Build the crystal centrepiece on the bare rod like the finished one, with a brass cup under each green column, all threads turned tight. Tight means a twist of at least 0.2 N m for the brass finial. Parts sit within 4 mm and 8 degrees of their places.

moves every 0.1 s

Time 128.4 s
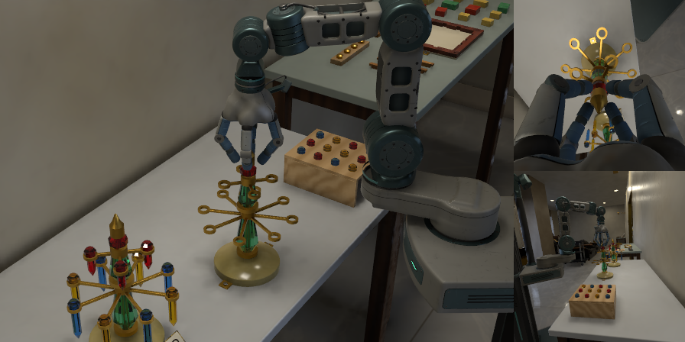C532 R499710611500600500491500400034t500473657i527500657m500526657r473500658e570634611

R500500500500447500500
R500500500500453500500
R500500500500461500500
R500500500500477500500
hold
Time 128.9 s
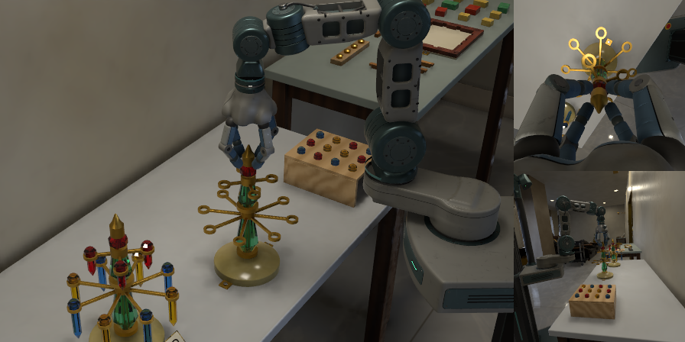C532 R499710610500600500563500422034t500473657i527500657m500526657r473500658e570635615

hold
Rt500505500i495500500m500495500r506500500
Rt500512500i489500500m500489500r512500500
Ri489500500m500489500r512500500
Rt500501499i499500499m500499499r502500499
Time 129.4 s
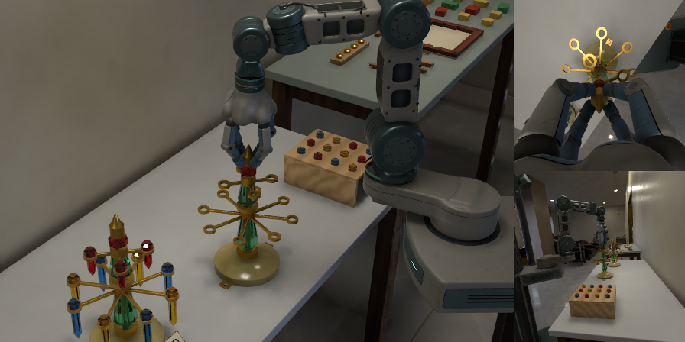C532 R499710611500600500563500422022t500480659i521500659m500520658r480500659e570635615

Rt500503497i494500496m500494496r507500495
Rt500508494i487500492m500487492r514500491
R500500500500503500500t500511494i484500491m500484491r517500490
R500499500500522500500m500485492
R500499500500543500500r516500492
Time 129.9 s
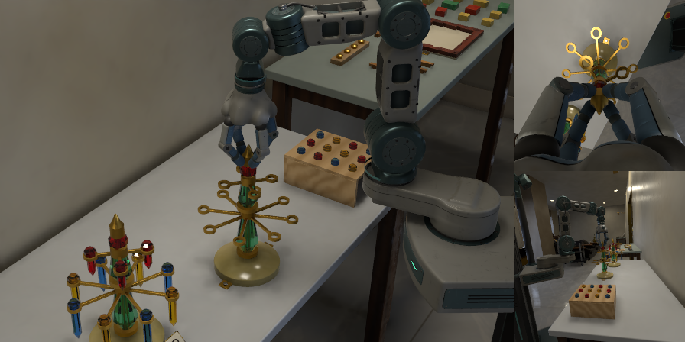C532 R499711611500600500544500410020t500480656i520500656m500519656r481500657e570635614

R500499500500553500500
R501498500500554500500
R501498500500555500500
R501499500500555500500
R501499500500554500500
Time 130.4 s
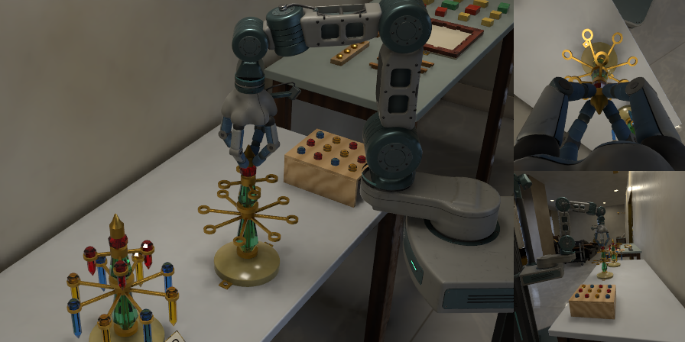C532 R499711611500600500447500415020t500480656i520500656m500519656r481500657e570634609

R501498500500554500500
R501498500500555500500
R501499500500555500500
R501499500500554500500
R501498500500554500500
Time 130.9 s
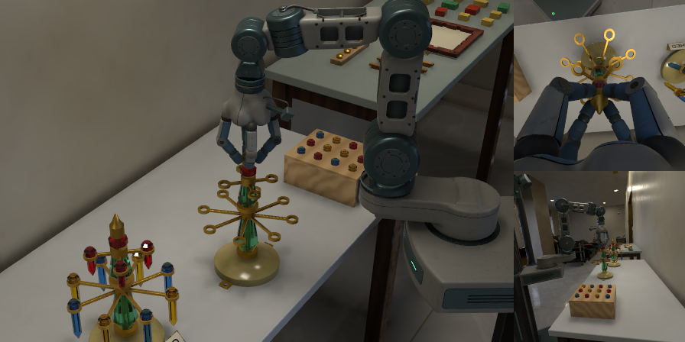C532 R499711611500600500400500499020t500480656i520500656m500519656r481500657e570634603

R501499500500555500500
R501499500500555500500
R501498500500554500500
R500498499499554500500
R500499499500554500500
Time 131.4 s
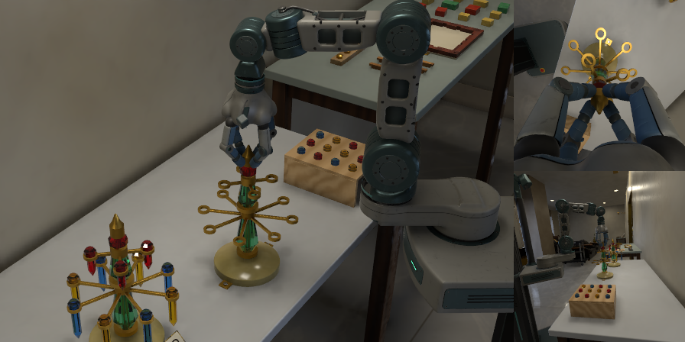C532 R499711611500600500438500579020t500480656i520500656m500519656r481500657e569634597

R500499500500554500500
R500498500500555500500
R500498500500555500500
R500499500500554500500
R500499500500554501500
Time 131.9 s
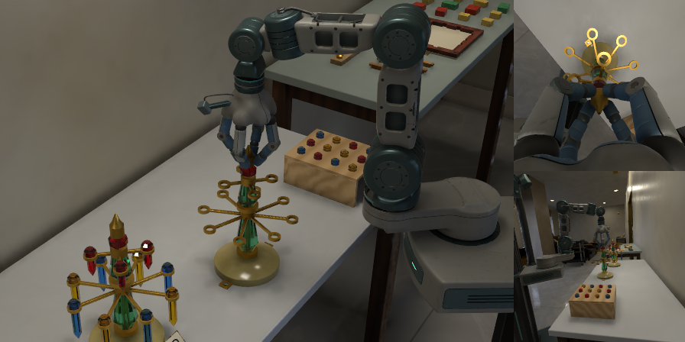C532 R499711611500600500543500590020t500480656i520500656m500519656r481500657e567635592

R500498500500555501500
R500498499500555500500
R500499499500554500500
R500499500500553500500
R500498500500548500500
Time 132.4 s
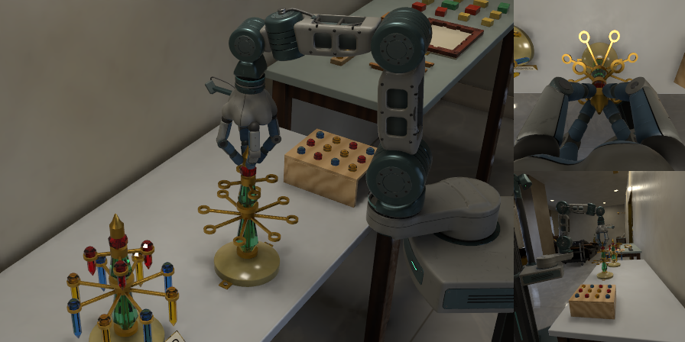C532 R499711611500600499599500513020t500480656i520500656m500519656r481500657e566635587

R500498500500539500500
R500499500501523500500
hold
R500498500500501500500
hold
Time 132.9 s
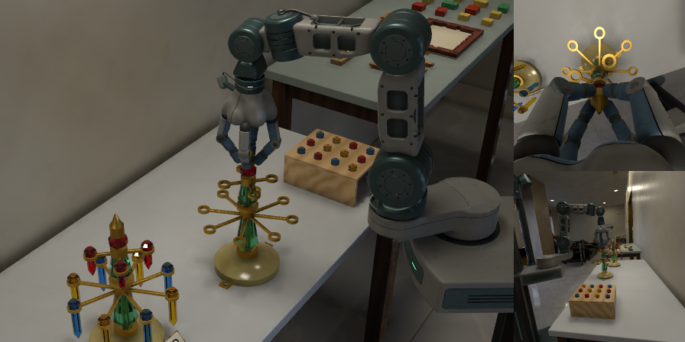C532 R499711611500600500599500484020t500480656i520500656m500519656r481500657e566635586

hold
Rt500507497i489499495m500489495r512499494
Rt500502499i496500498m500496498r504500498
Rt500499500i501500500m500501500r499500500
Rt500497500i503500500m500503500r497500500
Rt500497500i503500500m500503500r497500500
hold
Rt500498500i502500500m500502500r497500500
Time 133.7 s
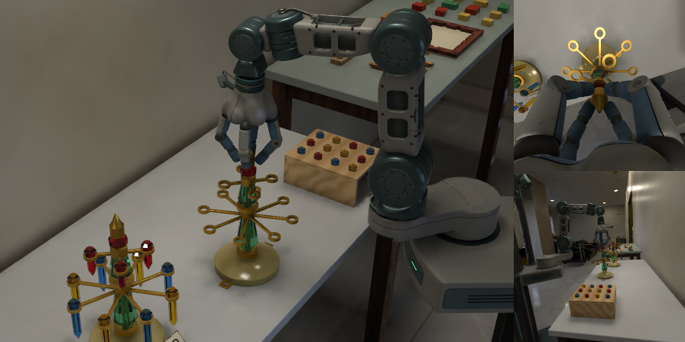C532 R499710611500600500599500484027t500476657i523500657m500523657r477500657e566635586

Rt500498500i502500500m500503500r497500500
R500501500500496500500t500498501i503500501m500503501
R500501500500478500500t500498501r498500501
R500500500500458500500m500502501
R500499500500447500500
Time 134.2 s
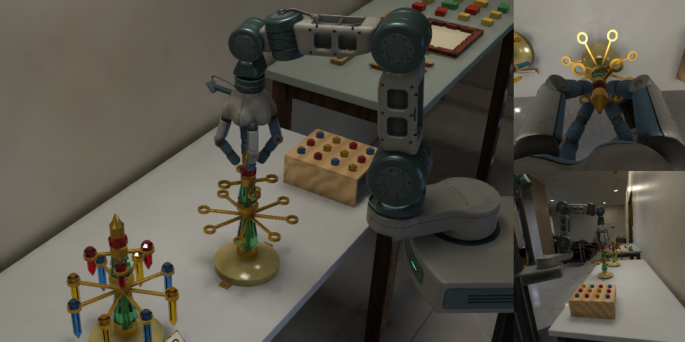C532 R499711610500600500599500516033t500474657i526500657m500526657r474500658e566635587

R501499500500445500500r499500500
R501500500500446500500
R500500500500446500500
R499500500500445500500
R500500501500445500500
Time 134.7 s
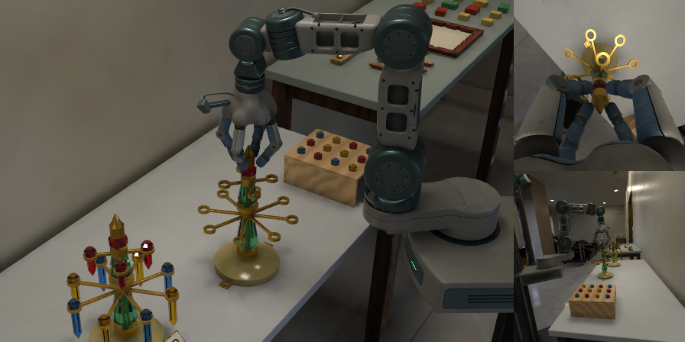C532 R499711610500600500529500596034t500474657i526500657m500527658r473500658e568635591

R500500501500446500500
R500500500500446500500
R500500500500445500500
R500500500500445500500
R500500500500446499500
